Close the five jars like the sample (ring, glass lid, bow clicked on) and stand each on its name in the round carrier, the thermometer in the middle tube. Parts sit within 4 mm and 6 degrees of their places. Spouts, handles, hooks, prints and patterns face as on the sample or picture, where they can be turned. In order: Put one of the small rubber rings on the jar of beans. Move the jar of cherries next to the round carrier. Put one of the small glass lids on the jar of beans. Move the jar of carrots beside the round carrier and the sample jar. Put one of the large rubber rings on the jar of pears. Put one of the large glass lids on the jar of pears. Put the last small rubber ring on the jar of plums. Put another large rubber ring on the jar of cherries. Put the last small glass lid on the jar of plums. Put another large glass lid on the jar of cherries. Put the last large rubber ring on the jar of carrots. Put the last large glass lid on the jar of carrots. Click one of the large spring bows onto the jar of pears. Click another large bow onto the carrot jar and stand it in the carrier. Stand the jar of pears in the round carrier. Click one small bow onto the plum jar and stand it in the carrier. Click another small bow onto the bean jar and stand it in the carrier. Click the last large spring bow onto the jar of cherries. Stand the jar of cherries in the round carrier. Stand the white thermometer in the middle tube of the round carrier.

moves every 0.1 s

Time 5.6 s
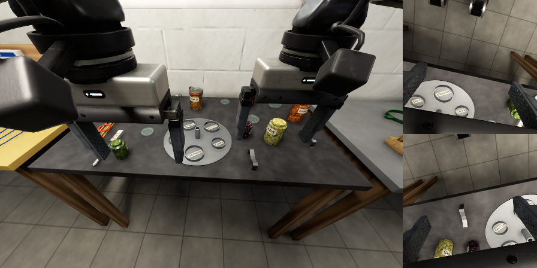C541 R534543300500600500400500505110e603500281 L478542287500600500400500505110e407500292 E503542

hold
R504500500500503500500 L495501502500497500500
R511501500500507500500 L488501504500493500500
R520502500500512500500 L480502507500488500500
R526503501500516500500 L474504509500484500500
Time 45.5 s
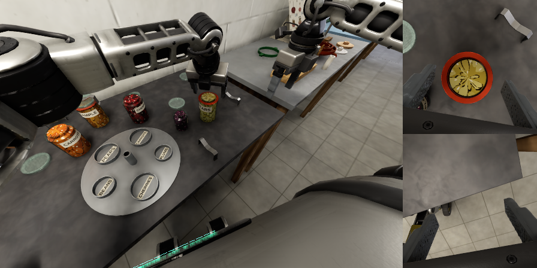C551 R565567350500600500584500555089e614523298 L509573358510591539597500475088e447523291 E480552

hold
L500499500
hold
hold
R489501504501500501500 L488497494499498500500
R476502508501499501500e489494514 L474495488498496501500
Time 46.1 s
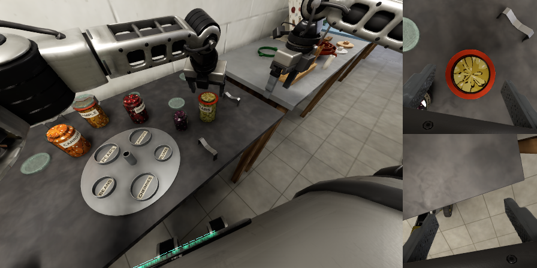C551 R562567351499600501584500555089e613522299 L505572357509592538597500477088e445522291 E480552

R462503512502498501500e481490522 L460496482498494501500
R454503515503498501500 L453498478497493500484e453490491
R450503516503498502500 L449499475496493500500
R449504516503498502500 L448500475496492501500
R450504516503498502500 L449501475496492501500
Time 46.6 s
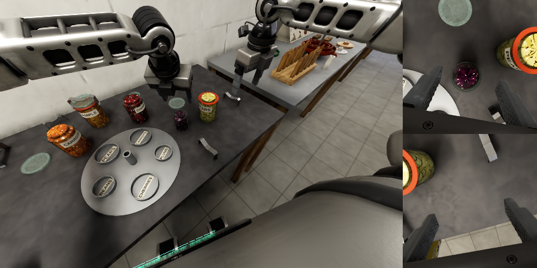C551 R537569359497600505581500558089e599518313 L479571345503594535600500490072e421518285 E480552

R450504516503498502500 L449501475496492500500
R450504516503498503500 L448501474496492500500
R450504516503498503500 L448500474496492500500
R450505516503499502500 L449500475496492501500
R450507516503498502500 L449500476496492500500
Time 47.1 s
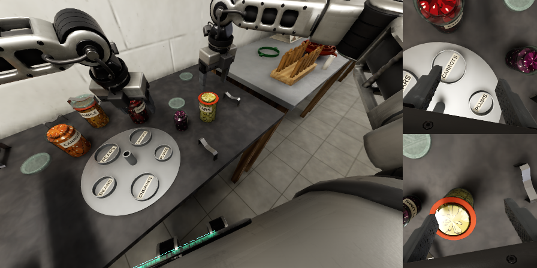C551 R512571367493599509580500560089e578518324 L454571332499596529600500504072e399517271 E480552

R452512516503498502500 L449501475496492500500
R455519515503498502500 L450501475497492500500
R457525514503498502500 L450500475497492500500e474499462
R459528514503499502500 L449500475496492500500
R460529514502499502500 L449500475496492500500
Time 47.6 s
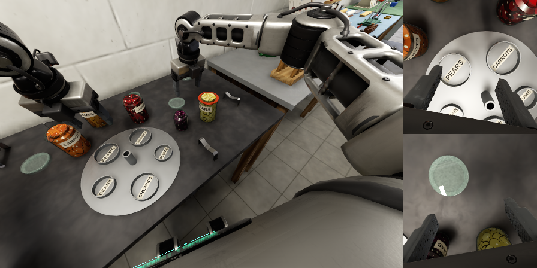C551 R485583376489598514578500563089e554523329 L424571317495597522598500520072e383518251 E480552

R462528513502498502500 L450501475496492499500
R469523510502498502500 L450500475497492499500
R479516508502499501500 L450500475497492500500
R490508505 L450501475497493500500
L450502476496492499500
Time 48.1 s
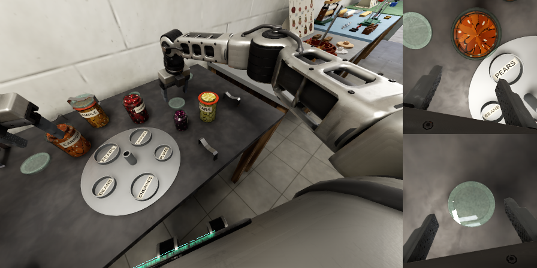C551 R473592380487598515576500565089e537530328 L399572305494598517594500533072e375521229 E480552

L450503475496492499500e496503468
R501500500 L450504475497492499500e498502472
L450508476497492499500e499503474
L451512476497492499500
L452514476497492499500
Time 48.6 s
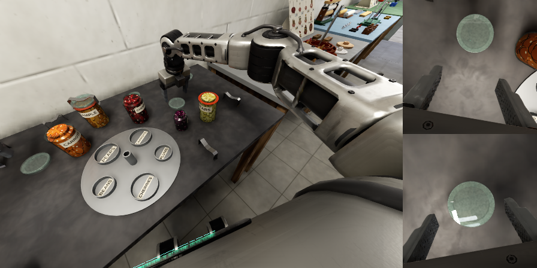C551 R473592380487598516576500565089e538530328 L372575291495599510588500547072e374524214 E480552

L452515476497493499500
L452515476497493499500
L452515476497492499500
L452515476498492499500
L453515477498492499500
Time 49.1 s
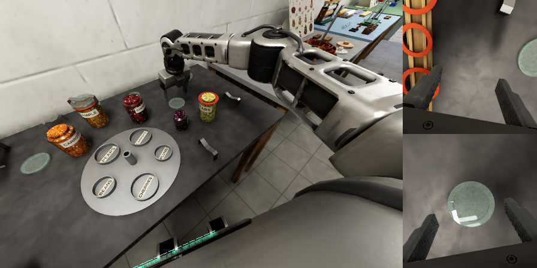C551 R473592380487598516576500565089e538530328 L343584277498600504580500560072e374526209 E480552

L453516477498493498500
L455515478497493498500
L463512481498494499500
L474508487499496500500
R500500500 L486504494
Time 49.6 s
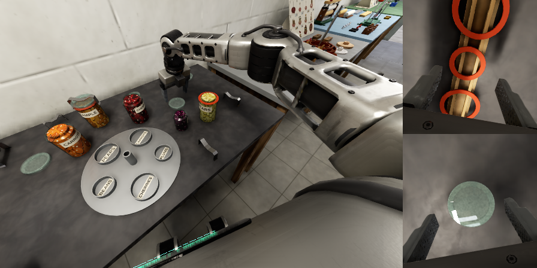C551 R473592380487598516576500565089e538530328 L325591267500600500574499568072e374528215 E480552

hold
hold
hold
R500512501 L500511500499499500500
R500523501500500501500 L499522500499498500500
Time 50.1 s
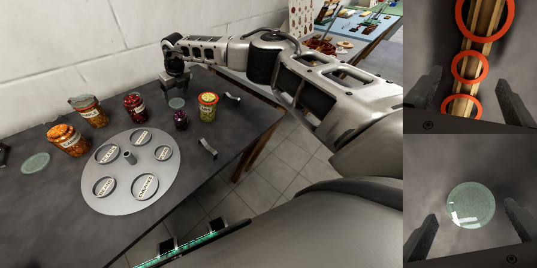C551 R473596380487598516576500565089e537531328 L324594267500600499573500569072e374529216 E480552

R499526501 L499526500
R500521501 L500521500e500502504
R500512500 L500512500
hold
hold
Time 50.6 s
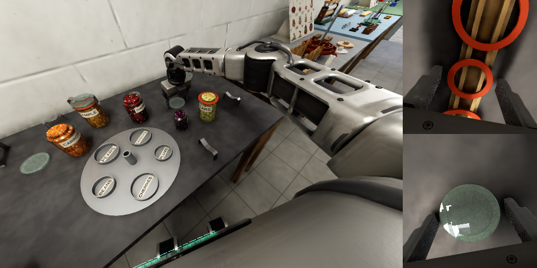C551 R473603380486598516576501565089e536536327 L324601267500600499572500569072e374530218 E480552

R500499500501500500478 L500500500500500500461
hold
R500500501500500500500
hold
hold
